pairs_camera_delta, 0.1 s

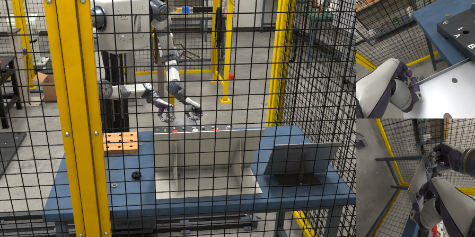R -54 25 2119, 11 95 -29, 99 -7 14, 0, tips 17 39 106, 19 51 107, 7 45 63, -10 43 56, -22 42 51. L 93 15 2152, 5 99 15, -99 7 -14, 0, tips 19 -39 106, 19 -52 108, 7 -45 63, -10 -42 56, -22 -42 51. Base. Camera 910, 0 -91 -42

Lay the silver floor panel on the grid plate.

R: position x=-1 y=-3 z=+7 rotation rx=+0.0 ry=-0.1 rz=+0.0 thumb thumb_x=+4 thumb_y=+20 thumb_z=-14 index index_x=+4 index_y=-17 index_z=-14 middle middle_x=+0 middle_y=+0 middle_z=+0 ring ring_x=+0 ring_y=+0 ring_z=+0 little little_x=+0 little_y=+0 little_z=+0 | L: position x=-1 y=-3 z=+5 rotation rx=+0.0 ry=-0.1 rz=+0.1 thumb thumb_x=+2 thumb_y=-19 thumb_z=-14 index index_x=+5 index_y=+19 index_z=-16 middle middle_x=+0 middle_y=+0 middle_z=+0 ring ring_x=+0 ring_y=+0 ring_z=+0 little little_x=+1 little_y=+1 little_z=+1 | base forward=+0 left=+0 turn_left=+0.0
